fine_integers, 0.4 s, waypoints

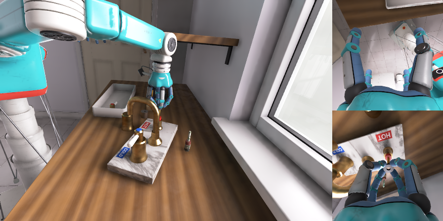R 412 -552 132, 0 -1 -100, 88 -48 1, 17, tips 0 -13 123, 16 0 123, 0 18 123, -15 0 123. L 412 74 298, 0 0 -100, 0 -100 0, 126, tips 0 73 123, 73 0 123, 0 -73 123, -73 0 123. Base. Camera 46 -966 379, 63 64 -44, 74 -67 9
41184,-55248,13230,26984,15929,7,1709,0,-1288,12306,1573,0,12265,0,1761,12315,-1518,0,12273,41247,7394,29833,-31412,12,28,12610,0,7273,12311,7279,0,12309,0,-7278,12309,-7280,0,12308,0,0,0

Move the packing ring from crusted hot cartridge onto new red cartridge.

41242,-55215,12008,27019,15904,22,200,0,-563,11962,863,100,11959,100,657,11815,-606,0,11873,41230,7409,29846,-31414,10,10,12610,0,7273,12311,7279,0,12308,0,-7278,12309,-7280,0,12308,6,-1,0
